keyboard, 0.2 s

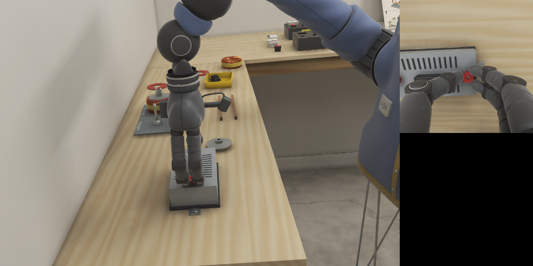R -51 420 769, 0 100 0, -12 0 -99, 10, tips 0 -16 176, 15 14 177, -15 19 178. Camera 494, -4 40 92, 100 9 0

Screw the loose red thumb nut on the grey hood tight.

> r1 z7 thumb 0 -3 1 index 0 5 1 middle 0 3 0
